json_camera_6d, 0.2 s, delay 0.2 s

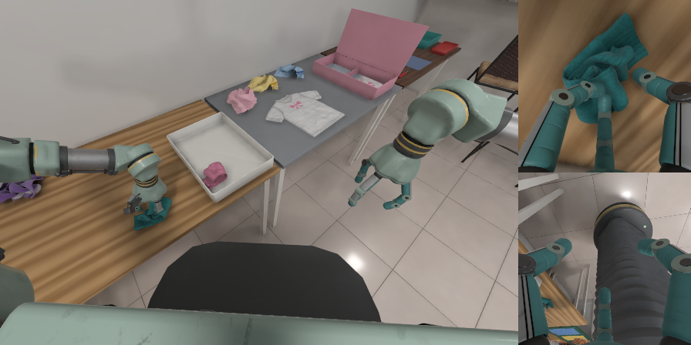R 275 56 496, -15 69 71, 1 72 -69, 89, tips 0 -53 147, 46 26 146, -46 26 147. L -369 121 687, -24 65 72, -94 5 -35, 26, tips 0 47 148, 7 -4 145, -8 -4 146. Base. Head 3 52. Camera 1424, 0 -62 -79
{"right": {"position": [0.275, 0.056, 0.496], "rotation": [0.989, 0.097, 0.111, 0.007, 0.722, -0.692], "gripper": 0.089, "thumb": [0.000, -0.053, 0.147], "index": [0.046, 0.026, 0.146], "middle": [-0.046, 0.026, 0.147]}, "left": {"position": [-0.369, 0.121, 0.687], "rotation": [0.262, 0.760, -0.595, -0.936, 0.048, -0.350], "gripper": 0.026, "thumb": [0.000, 0.047, 0.148], "index": [0.007, -0.004, 0.145], "middle": [-0.008, -0.004, 0.146]}, "base": [0.000, 0.000, 0.000], "head": [0.049, 0.900]}

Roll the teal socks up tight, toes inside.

{"right": {"position": [0.275, 0.056, 0.496], "rotation": [0.989, 0.097, 0.109, 0.006, 0.721, -0.692], "gripper": 0.090, "thumb": [0.000, -0.053, 0.147], "index": [0.046, 0.027, 0.146], "middle": [-0.046, 0.027, 0.147]}, "left": {"position": [-0.369, 0.121, 0.685], "rotation": [0.261, 0.757, -0.599, -0.937, 0.050, -0.345], "gripper": 0.037, "thumb": [0.000, 0.056, 0.147], "index": [0.011, -0.006, 0.147], "middle": [-0.010, -0.006, 0.147]}, "base": [0.000, 0.000, 0.000], "head": [0.048, 0.900]}
